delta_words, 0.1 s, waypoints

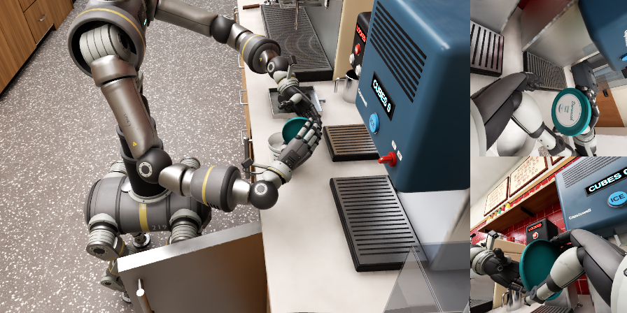R 140 644 825, 29 12 95, 62 -78 -9, 81, tips 14 -13 102, 18 92 103, 3 92 104, -11 89 102, -24 85 87. L 151 643 887, -26 11 -96, -85 -49 18, 81, tips 13 23 96, 18 -101 97, 3 -102 98, -11 -103 95, -24 -99 77. Camera 1739, -3 66 75, 100 4 0

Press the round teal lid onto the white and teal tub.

R left 2 up 3 away 3 tipaway 4 cw 1 tipleft 1 close 3t498505501i499493502m500498501r501497501l500501499 L right 1 up 1 near 5 tipaway 0t500500500i500500500m500500500r500500500
